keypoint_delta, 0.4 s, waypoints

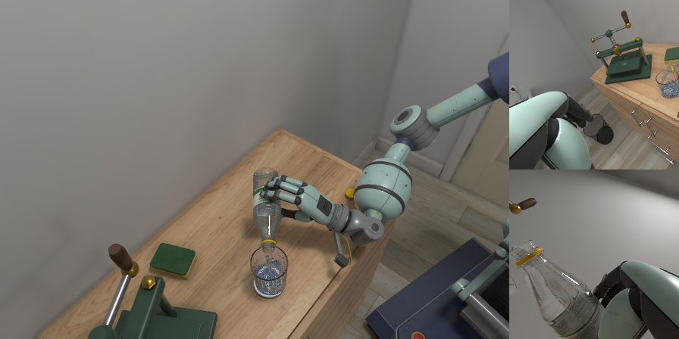R -11 661 480, -88 27 38, -28 -96 3, 52, tips 16 10 124, 21 78 125, 3 76 125, -12 72 122. L 336 435 245, 0 100 0, 85 0 52, 96, tips 15 12 123, 21 -106 124, 4 -106 125, -13 -107 122. Camera 793, -6 75 66, 100 7 0

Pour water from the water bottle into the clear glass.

R500498500497484503505512499t500524496i500488498m500494498r500498500 L500500500501500500501500500
